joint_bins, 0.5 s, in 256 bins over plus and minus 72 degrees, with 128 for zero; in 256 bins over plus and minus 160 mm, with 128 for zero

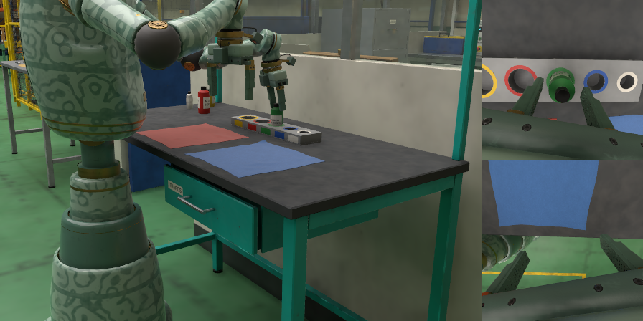R joints 59 53 -53 123 127 -136 68, 385 -248 1059, 1 0 -100, 70 -71 1, 110. L joints 53 14 -41 74 74 -123 93, 570 164 958, 17 5 -98, 31 -95 1, 58. Torso joints 413. Base. Camera 297 -1559 1242, 8 96 -26, 100 -9 0

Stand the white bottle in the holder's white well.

128 128 128 128 128 128 128 255 119 152 136 165 153 104 152 135 128 128 128 128
